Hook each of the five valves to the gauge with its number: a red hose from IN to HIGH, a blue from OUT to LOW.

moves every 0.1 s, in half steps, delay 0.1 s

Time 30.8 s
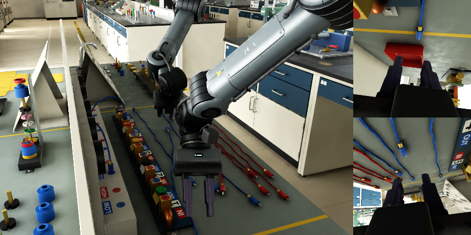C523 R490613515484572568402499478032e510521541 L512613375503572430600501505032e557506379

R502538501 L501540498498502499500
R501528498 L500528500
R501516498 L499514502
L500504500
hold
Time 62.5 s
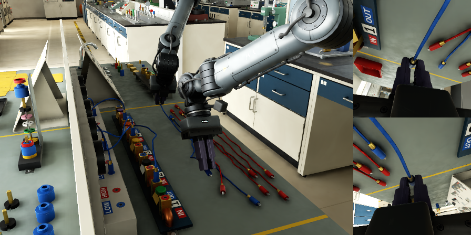C523 R481610544482584551402491480011e512511585 L519610421514583447589513544011e567518399

R497470420466512503500 L479470485520480528500
R497470420467512502500 L480472484520480528500
R497470420469512503500 L479472485521482526500
R497470420468514505500 L479470485521482526500
R497472420468514505500 L479470485520480528500
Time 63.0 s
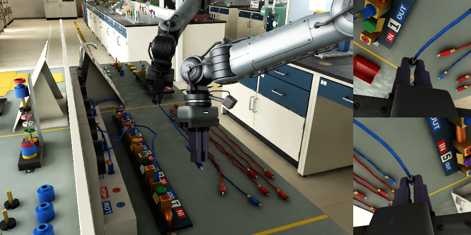C523 R480602522484595525401485497011e521513584 L513602417500594465574523563011e581514391

R497472420468512505500 L479472485518480527500
R496470417468512505500 L477472484518480527500
R497470420468512505500 L476470486520480528500e564496537
R498472418466514503500 L479470485520480528500e564498549
R498472421467514502500 L479472485521480526500e554498549
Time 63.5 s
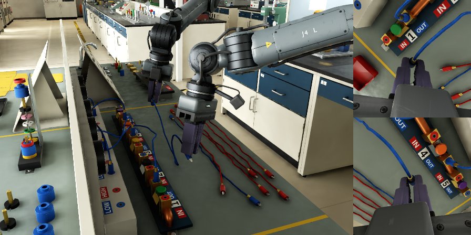C523 R479594500482598497403482514010e527516580 L507594412480596481554527580011e598512396

R497472420469512503500 L474472482520482528500e542498545
R496474417468512505500 L470474480518482527500
R497480420468514505500 L464482475519480525500
R498488418468514505500 L452488467521480526500
R496494417468512505500 L439494461520480528500
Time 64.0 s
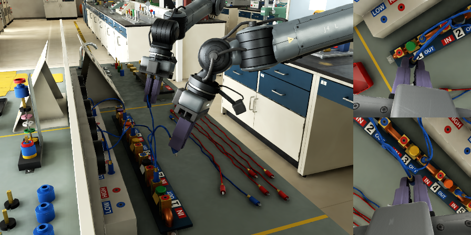C523 R478587477477593471406486532010e531519573 L498588406459591493531521593011e608513409

R496498417466512503500 L430498457520480528500
R496500417466512503500 L427500455521480526500
R498502418468512505500 L428500453521480526500
R498508426471512504500 L436508456517482524500
R499518434474512502500 L443518463514484522500
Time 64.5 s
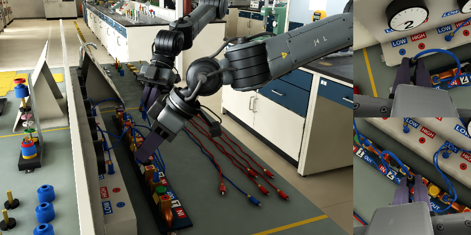C523 R477587455469579447411495545010e533522564 L479588394438578500509507599011e598518413

R498534450482508502500 L458534473510488517500
R497548469489504502500 L472548481508492510500
R499556487494502501500 L487558491504496505500
R502556497 L496558499
R502544501 L502544501500500500500
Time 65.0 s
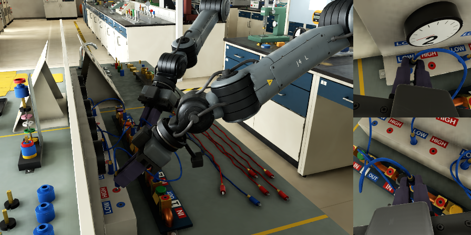C523 R477599445464571440414500550010e533523553 L471599389429571500500500600011e587521413

R499528502500500500500 L502526501
R500512500 L500512500
hold
hold
hold
R502508501 L503506499
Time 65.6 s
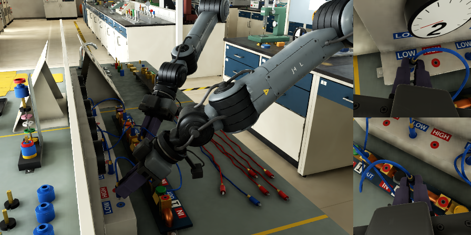C523 R477604445464571439414500550010e532524550 L471605389429571500501500600011e584521413

R501514503 L506512499
R502514501 L503514499
R500512500 L500512500
R500510500 L500512500
R499510502 L502512501
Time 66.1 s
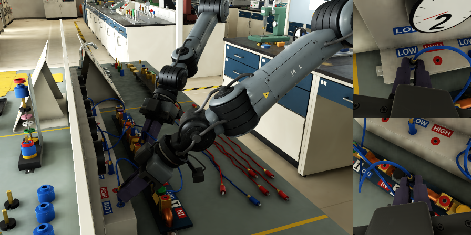C523 R477608445464571439414500550010e532524549 L471608389429571500501500600011e582521413

R502514504501500498500 L504514501499500497500
R503520507504500498500 L508518503501500496500
R506524509 L509520504502500494500
R508526513508500496500 L513524506501500491500
R510530514 L514528507
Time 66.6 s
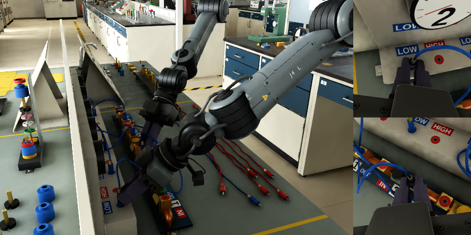C523 R477609445464571439414500550011e532523549 L471609389429570501501500600011e582521413

R510532517 L516530509
R512534518509500494500 L517532507501500491500
R512536518 L516532509
R512538518511500495500 L516530509
R512538518 L518532510
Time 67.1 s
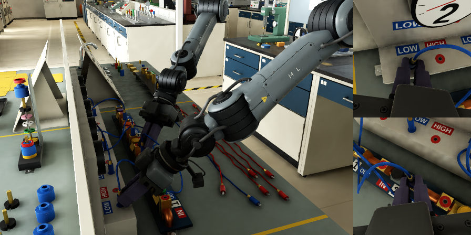C523 R477609445465571439414500550011e532524549 L471610389429571501501500600011e581521413

R512540521512500493500 L520536509501500488500
R514540522 L522540510
R516542523 L524540511
R514540522 L522536510
R510528517511500495500 L516526509502498489500
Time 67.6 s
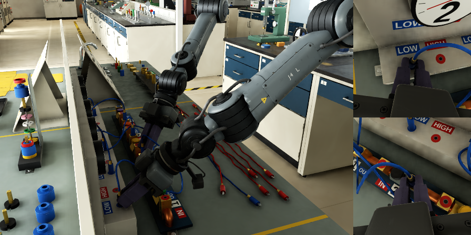C523 R477610445464570439414500550011e532524548 L471611389429570501501500600012e581521413

R506516509507500497500 L509514504500498493500
R502506504504500498500 L503504502499500497500
R500498500501500498500 L500496500500500500500
R498496499500500500500 L500494500
hold
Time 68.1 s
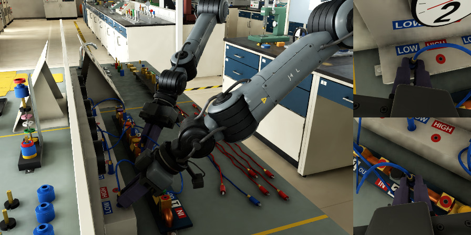C523 R477610445465571439414500550011e531524548 L471611389429570500501500600011e581522413

hold
R498496499499502502521 L500494500499500502521
hold
hold
hold
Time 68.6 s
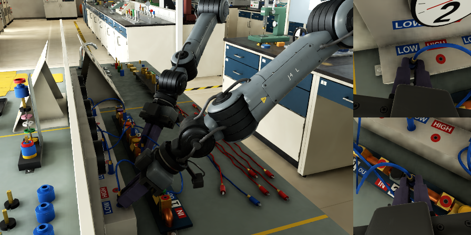C523 R477610445464571439414500551012e531524547 L471611389429571500500500600011e581522413

hold
hold
R504498505 L503496499
R508488510 L510488500
R514480519501498498500 L526478501499502497500
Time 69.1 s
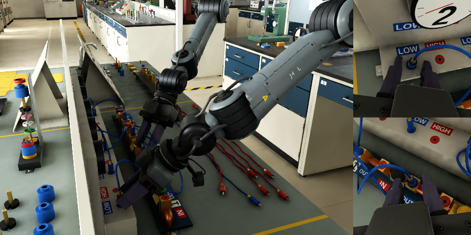C523 R477609445464570439414500551032e532524548 L472609389429570500501501600032e582522413

R520472528506496499500 L543464501498504496500
R521468529511496498500 L555454501493508493500
R520470524517494497500 L564450502486514488500
R516476519523490499500 L564452505482518483500
R515484517527488499500 L560456507479520481500e558474486
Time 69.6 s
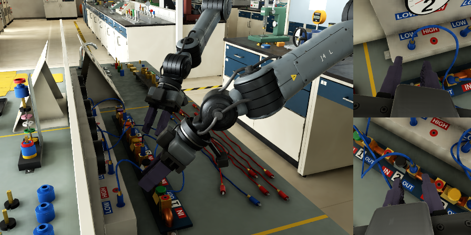C523 R483600453468578447411495545032e535523558 L487596390436577500511509599032e601516410

R512490525528488498500 L554466510478522480500e545476487
R509494540528488498500 L548478516478522480500
R506498555528488498500 L539490522478522480500
R507502568528488498500 L534498525479522478500
R507504578529488496500 L529502525479522478500
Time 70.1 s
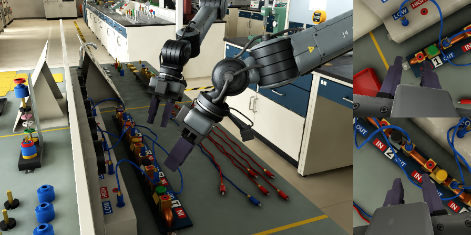C523 R485599463475590464407487534032e533522561 L499591394450586495532524592032e609511407

R507504578529488496500 L529506525478522480500
R507506578528488498500 L529508525478522480500
R507506578528488498500 L526510525479522478500
R505508578528488498500 L523512523479522478500
R503508577528488498500 L521516522478522480500
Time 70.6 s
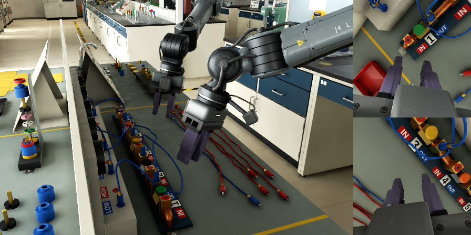C523 R487600485480597487403482518032e529519571 L507592400466593485556533576032e610509401

R507510578531488497500 L522518520478522480500
R507510578531488497500 L524518521476522479500
R506510577528488498500 L523518523476522479500
R506510577528488498500 L523518523479522478500
R507510578529488496500 L525518524479522478500
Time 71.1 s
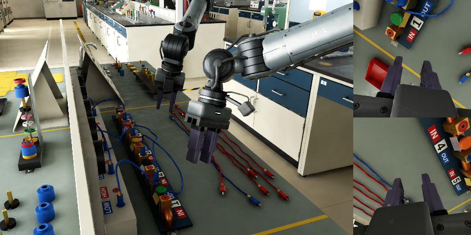C523 R489602506482598512402482502032e523516579 L513597406480593470577534554032e599508388

R507510578529488496500 L525518524479522478500
R507508578528488498500 L526518523479522478500
R507510578528488498500 L526520525479522478500
R507510578528490498500 L526520525478522480500
R506510577528488498500 L526518525477522477500
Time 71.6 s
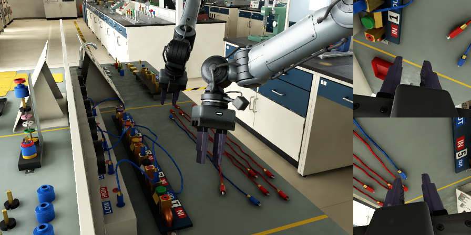C523 R491605530482591538402487485032e516511586 L520603413490587452593525527032e572510381

R507510578529488496500 L525518524477522477500
R506510579531488497500 L526518525479522478500
R508510576528488498500 L526520525479522478500
R508512573527490496500 L525520524479520478500
R507518568526490498500 L521526522481518482500
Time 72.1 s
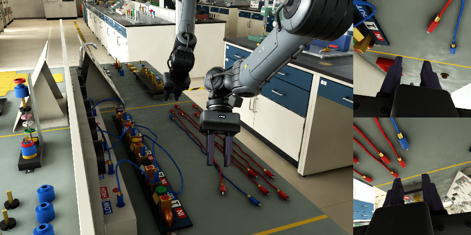C523 R493608549479579557404494472032e512509588 L526607418495577437599511505032e559513388

R505530552520492499500 L516534516486516485500
R503538534513494499500 L512542511491510489500
R502544518507498497500 L505546506495506494500
R500540507503500499500 L505540503
R500528500 L502528501
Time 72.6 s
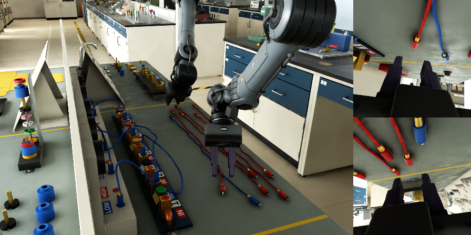C523 R494617560477571567406500467032e510511585 L530618422496570429600500494032e557518401

R501516498 L500518500
hold
R500502500
hold
L501500498
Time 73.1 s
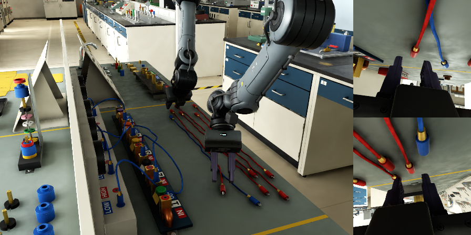C523 R494620560476570567406500467032e510513582 L530621422496571429600500494032e558519404

R501504498500500500489 L500502500500500500489
R499512497 L502508501
R498516499 L502514501
R499516502 L503516499
R499516502 L500514500
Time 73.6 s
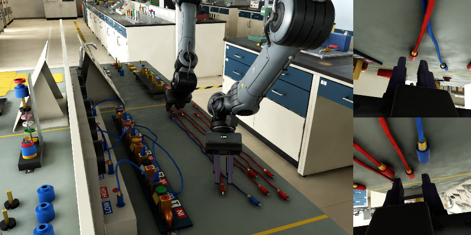C523 R494623559476570567406500467026e510514580 L530623422496571429600500494021e559520406

R501514498 L500512500
R501508498 L498510499
R500504500 L500506500
hold
L500500500
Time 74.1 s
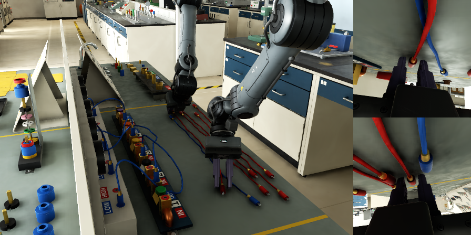C523 R494626559476570567406500467021e511515577 L530625422496571429600500494021e560521408

R500500500500500500479 L500500500500498500479
hold
L500500500500500500500
hold
hold
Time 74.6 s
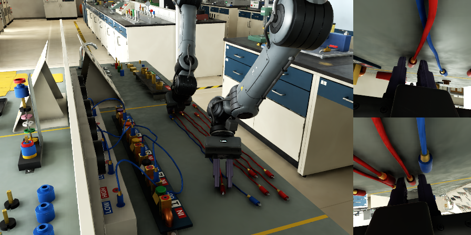C523 R494626559476570567406500467017e511515577 L530626422496571429600500495020e560521408

hold
hold
hold
R500494500 L500492500
R500484500 L500484500
R499470494498500499500 L498472499502498501500
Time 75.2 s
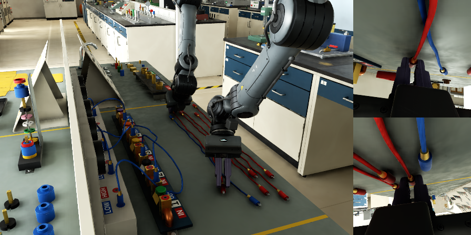C523 R494625559476571567406500467011e511515578 L530624422496571429600500495011e559520408

R499462484496502499500 L496462499505496503500
R497458469489504502500 L489458495509492508500
R495460451482506502500 L485458494511486512500
R492464437479510503500 L478464493516482516500
R493470425474512502500 L474470492521480519500
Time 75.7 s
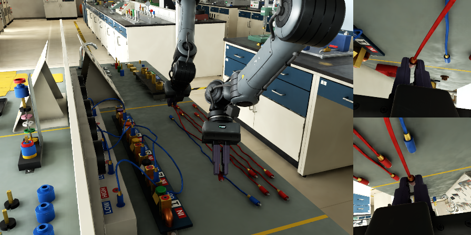C523 R493614551478577560405496470011e511511585 L527614421496576435600508503011e559517397

R493472418472512502500 L478472490521478522500
R492472419472512502500 L477474491521478522500
R491472421472512502500 L474474492522478520500
R492472419471512504500 L474472492522478520500
R492472419471512504500 L476472493521478522500
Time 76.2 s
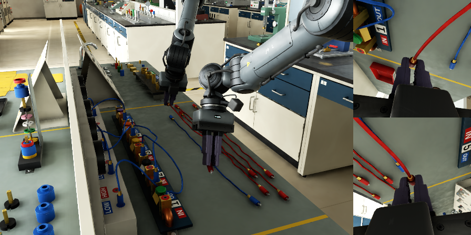C523 R491606529482590540402488484011e515512585 L520606419492587451593523527011e568513387

R492472419472512502500 L474474492521478522500
R493474418472512502500 L474474492521478522500
R492474419472512502500 L475474490521478522500e575498515
R492472419472512502500 L473472494521480522500
R492472419471512504500 L475472495521480522500
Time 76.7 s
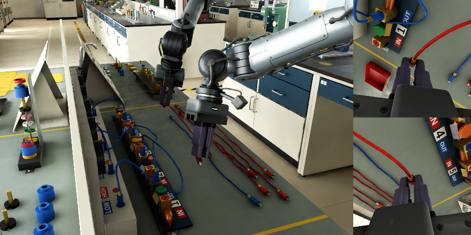C523 R488599507483597516401483500011e521515581 L513599416483593468579533552011e585511386

R492472419471512504500 L472472491521478522500
R492472419472512502500 L474474489522478520500
R492474419472512502500 L475474490521478522500
R490474418471512504500 L475472490523478523500
R490472418471512504500 L471472492523478523500
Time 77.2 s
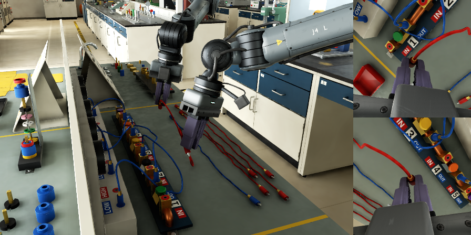C523 R486591484481598492403482517011e526519573 L506591414469593482559534573011e603511396

R493472418472512502500e519510465 L471474492522476520500
R493478418472512502500 L464478490522478520500
R493486418472512502500 L457484485521478522500
R490492416471512504500 L444492483521478522500
R491496414471512504500 L435496482522478520500
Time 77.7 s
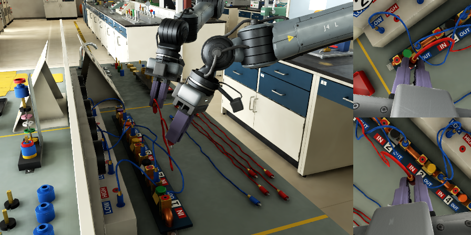C523 R484585462476592468406486532011e530521563 L496585411453588493535526590011e609512409

R491498414471512504500 L427498479522478520500
R493500415472512502500 L427500479521478522500
R493500415472510502500 L426500481523478523500
R493502418472510502500 L429502480522478520500
R495512429474510502500 L438512481519482518500
